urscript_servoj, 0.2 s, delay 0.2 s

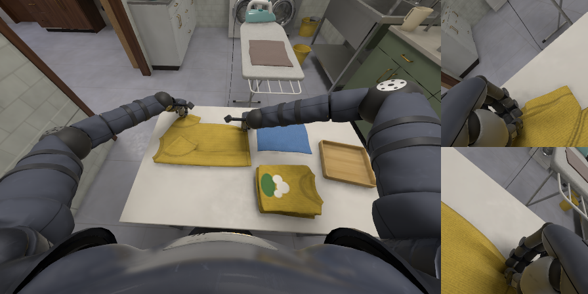R joints 89 27 -123 93 38 -53 100, 600 -119 14, 4 0 -100, 100 -5 4, 0, tips 16 43 121, 21 57 125, 4 56 124, -12 54 122, -28 56 109. L joints 65 34 -82 72 46 -46 43, 688 195 15, 4 0 -100, -99 14 -4, 0, tips 17 -47 120, 21 -61 124, 4 -58 124, -13 -57 122, -28 -60 110. Torso joints 693. Base. Head 0 57. Camera 119 0 591, 54 0 -84, 0 -100 0
servoj([1.5450, 0.4749, -2.1395, 1.6317, 0.6597, -0.9288, 1.7374]) # right
rq_move(255) # right
set_thumb([0.016, 0.043, 0.121]) # right
set_index([0.021, 0.057, 0.125]) # right
set_middle([0.004, 0.056, 0.124]) # right
set_ring([-0.012, 0.054, 0.122]) # right
set_little([-0.028, 0.056, 0.109]) # right
servoj([1.1348, 0.5966, -1.4263, 1.2499, 0.7945, -0.7999, 0.7519]) # left
rq_move(255) # left
set_thumb([0.017, -0.047, 0.120]) # left
set_index([0.021, -0.061, 0.124]) # left
set_middle([0.004, -0.058, 0.124]) # left
set_ring([-0.013, -0.057, 0.122]) # left
set_little([-0.028, -0.060, 0.110]) # left
set_torso([0.693])
set_base([0.000, 0.000, 0.0000])
set_head([0.0005, 0.9988])

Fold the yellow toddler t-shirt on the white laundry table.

servoj([1.5465, 0.4753, -2.1386, 1.6335, 0.6621, -0.9303, 1.7357]) # right
set_thumb([0.018, 0.064, 0.112]) # right
set_index([0.020, 0.043, 0.119]) # right
set_middle([0.004, 0.049, 0.121]) # right
set_ring([-0.012, 0.051, 0.122]) # right
set_little([-0.028, 0.053, 0.109]) # right
servoj([1.1365, 0.5987, -1.4253, 1.2531, 0.7968, -0.8028, 0.7503]) # left
set_thumb([0.018, -0.064, 0.112]) # left
set_index([0.021, -0.047, 0.120]) # left
set_middle([0.005, -0.052, 0.122]) # left
set_ring([-0.013, -0.056, 0.122]) # left
set_little([-0.028, -0.059, 0.110]) # left
set_head([-0.0017, 0.9988])
